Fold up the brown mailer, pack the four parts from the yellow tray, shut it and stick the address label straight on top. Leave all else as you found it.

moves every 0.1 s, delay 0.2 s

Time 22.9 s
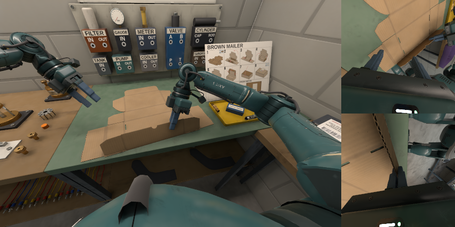C543 R499589320475584452531460414003e580560314 L423568334556583491578444472076e383521264 E487542

R500510500483499494500e484491506 L488503506491489490500
R500506498498500500500e501488503 L488503506492489490500
R502500495511500505500 L489503506492489491500
R503491493519501511500 L490503506491489491500
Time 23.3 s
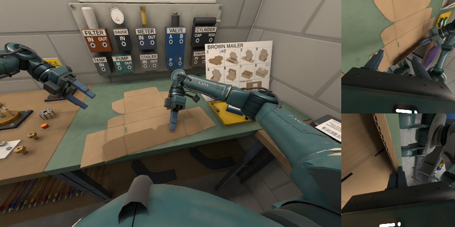C544 R499591320485567427527432432003e570558317 L418569336569572492572431493076e383526266 E487542

R504482492522501515500 L492504506491489490500
R505474493522502518500 L496506506493490491500
R505471493521503518500e539495482 L498508505494490493500
R505472493520504517500 L500510505494491494500
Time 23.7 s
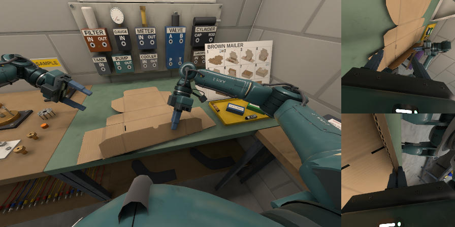C544 R500586317471581449535459416003e581553314 L414570339580560496560421513076e383531267 E487542

R504475493519504515500 L502512505495492494500
R503479494517504513500 L506513505496493495500
R503486495513503510500 L509513503497494496500
R502494497507502506500 L511513502497494497500
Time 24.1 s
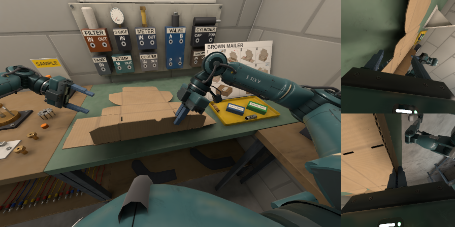C544 R502575315449583477535495406003e598550306 L414575341585553502550418527076e382536267 E487542

L510511502497495498500
L506507502
L502503501500499499500
hold
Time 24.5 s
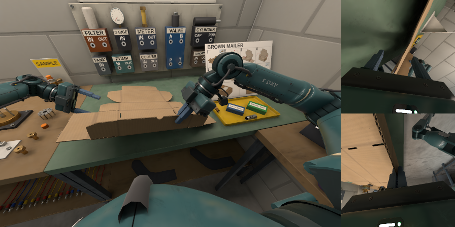C544 R503572313443581486532506406003e604550302 L419580342587549506545417534076e381539266 E487542

hold
hold
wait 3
L509497502505500497474e498500498
L520495505510500492500e497504497
